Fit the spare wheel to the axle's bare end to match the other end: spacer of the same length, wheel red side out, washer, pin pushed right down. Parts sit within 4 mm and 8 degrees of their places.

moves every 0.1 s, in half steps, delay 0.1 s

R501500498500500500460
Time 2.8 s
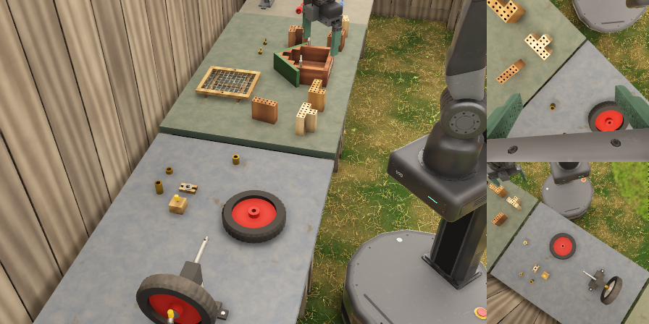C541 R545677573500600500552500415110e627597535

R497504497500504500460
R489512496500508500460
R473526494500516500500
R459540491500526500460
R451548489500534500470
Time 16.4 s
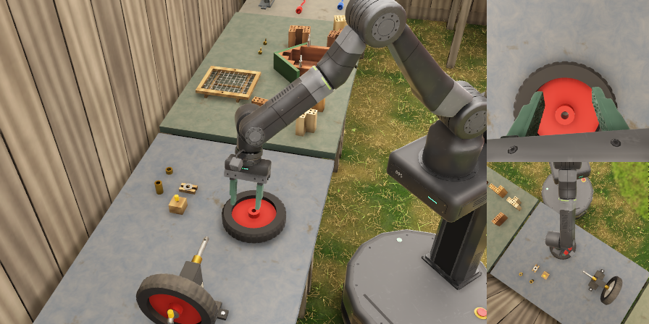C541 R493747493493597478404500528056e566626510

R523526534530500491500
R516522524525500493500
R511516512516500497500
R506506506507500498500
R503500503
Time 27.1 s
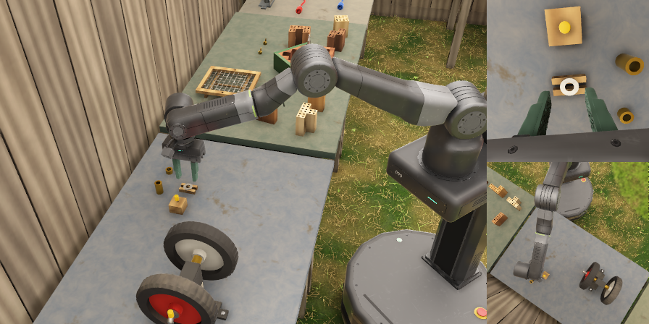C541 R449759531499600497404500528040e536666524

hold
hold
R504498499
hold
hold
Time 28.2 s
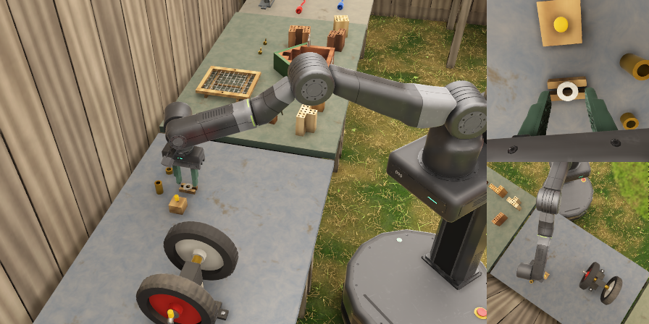C541 R449765531500600500404500528040e534672523

R503508499
R503502499
hold
hold
R503500499500500500460
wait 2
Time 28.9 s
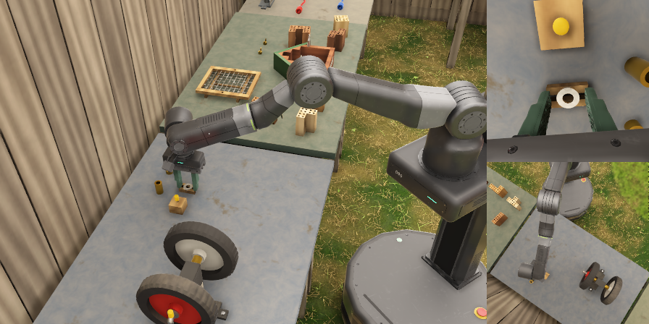C541 R449768531500600500404500528040e534673523

hold
hold
hold
R504498499
R503492497497500501500
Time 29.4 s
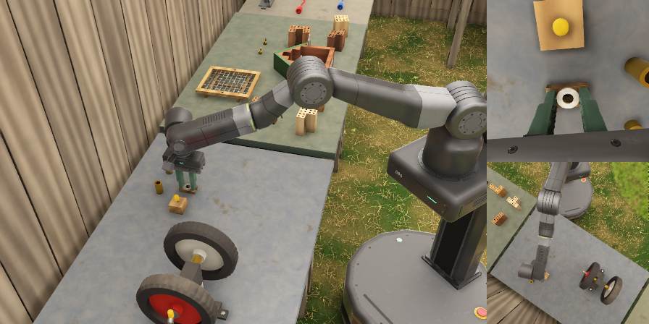C541 R449768531500600500404500528026e534673523

R504482493493500502500
R507468483484500505500
R511460472474500509500
R519458460470500509500
R522462450466500508500
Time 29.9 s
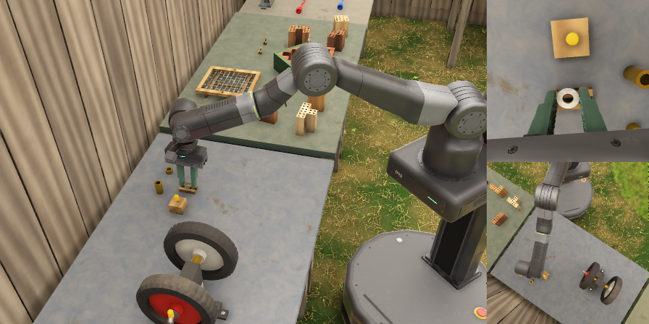C541 R451760525494598482404500528026e538662525

R522468444465500510500
R522472444465500510500
R524472443465500510500
R524474443463500510500
R525476441463500510500
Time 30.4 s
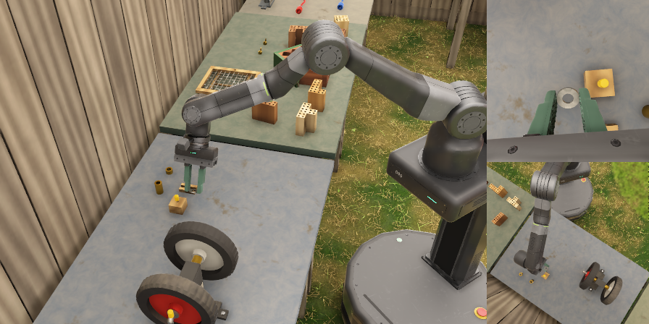C541 R456753511486588454404500528026e542652527

R525480441465500510500
R525480441465500510500
R525480441463498510500
R523478440463498510500
R522480442465500510500
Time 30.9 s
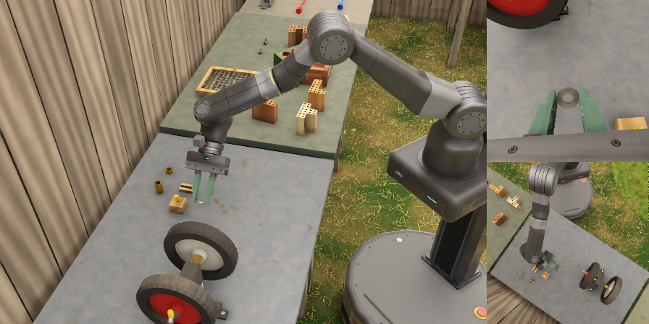C541 R463747493478563426404500528026e545647529

R522482442465500512500
R521482439465500512500
R520482441463500510500
R520482441463498510500
R518484441465498510500
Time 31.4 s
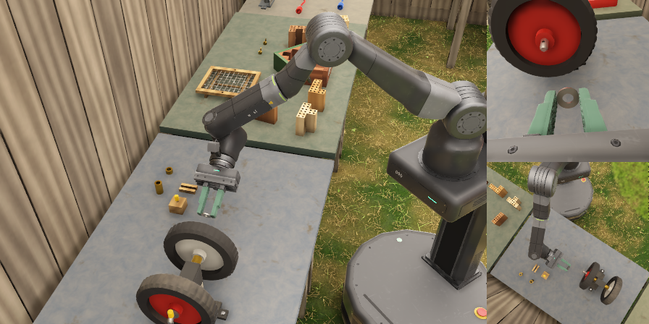C541 R468743476473533410404500528026e544650529

R515484440465500510500
R512484443465500510500
R508488448468500509500
R504490461477500507500
R503492476486500506500
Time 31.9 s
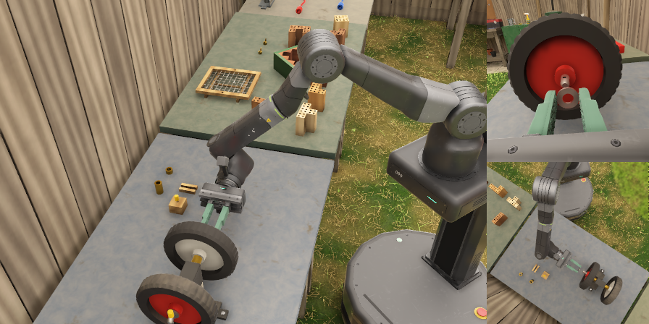C541 R470740463471505404404500529026e540657526

R504496489493500502500
hold
hold
R501498496
R500498492499498502500
R500498485
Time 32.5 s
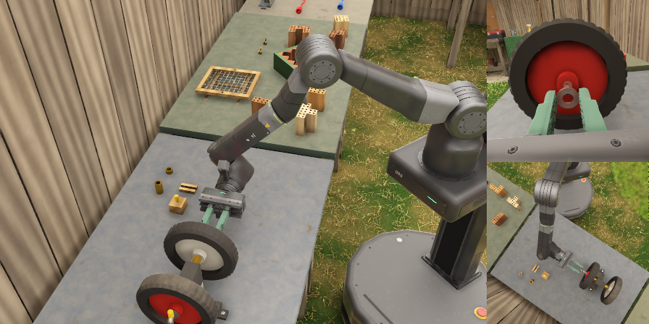C541 R469739460471500404404500529026e539660524

R497498482
R496498478
R496498478
R495498475
R494498477
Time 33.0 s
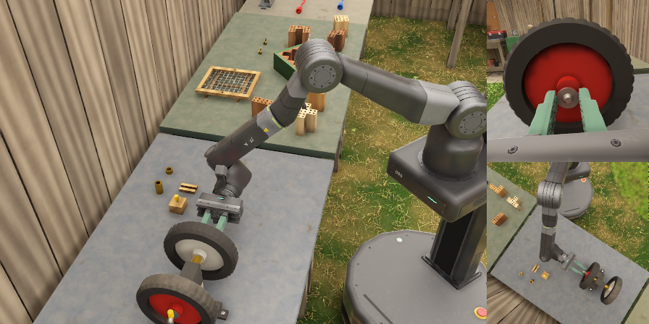C541 R468739455472500404404500528026e538662521

R499498483
R501498490
hold
hold
R501498498500500500510
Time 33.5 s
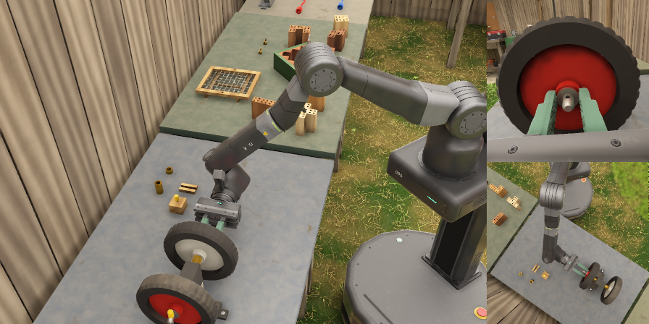C541 R467739452472500404404500528026e538662519

hold
hold
hold
R504498501
R506498514502500501500
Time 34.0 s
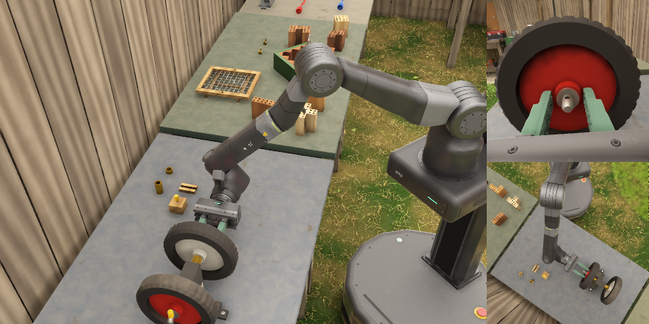C541 R467739451472500404404500528036e538663519

R507500531504500499500
R507502559511500497500
R505506583518500495500
R500508601521500494500
R490508606523500493500
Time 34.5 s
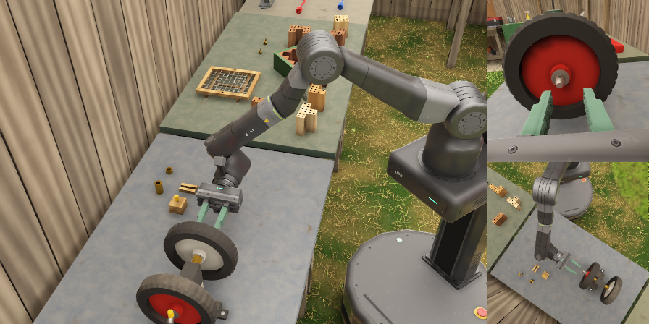C541 R468741470472512405404499528036e540657529

R480512605526500491500
R474512603525500493500
R470516604525500493500
R464516602525500493500
R459520598525500493500
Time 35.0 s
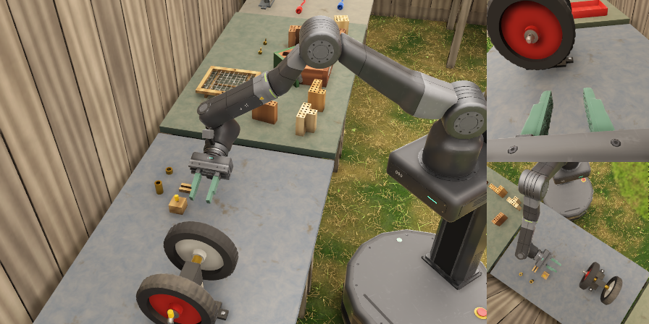C541 R459745499474536411404500528036e541656541

R454524593525500493500
R450530579523500493500
R452534560521502494500
R462530534516502497500
R476522511511500497500
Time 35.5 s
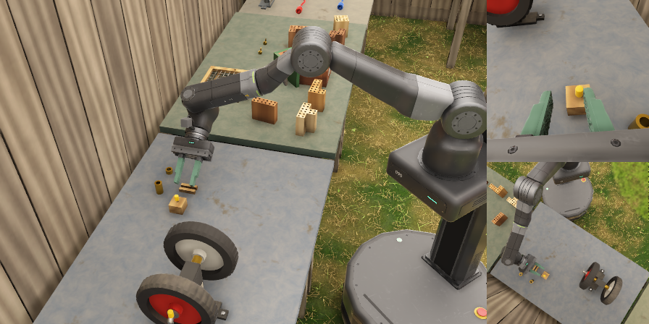C541 R446753519477555420404500528036e536668547

R490512499
hold
hold
hold
R502502494
R500506487
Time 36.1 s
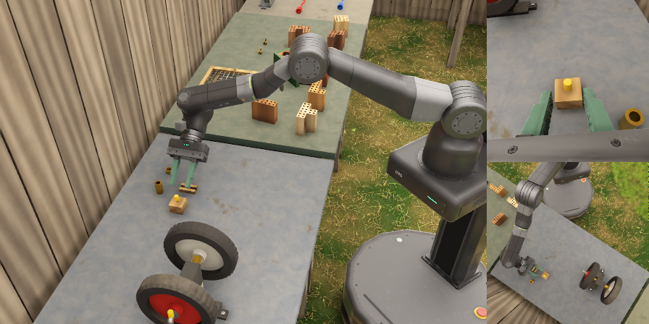C541 R445755519477557421404500528036e535670546

R496510478
R496512474
R498514474
R496512478
R498508485
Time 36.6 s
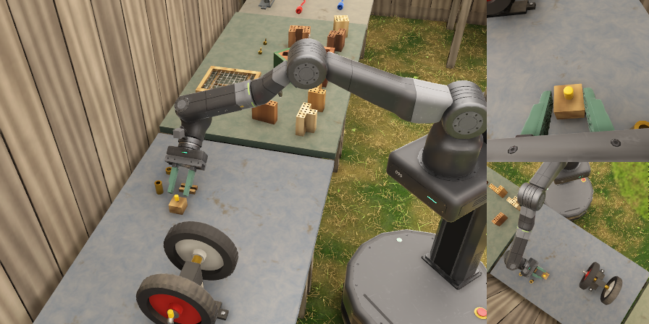C541 R443759513477557421404500528036e534674542

R500504492
hold
hold
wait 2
R503498499502500501464
hold
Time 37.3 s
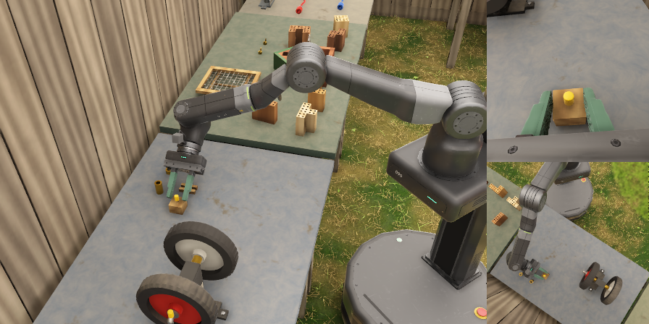C541 R443760511477557421404500528036e534674542

hold
hold
hold
hold
R503496499
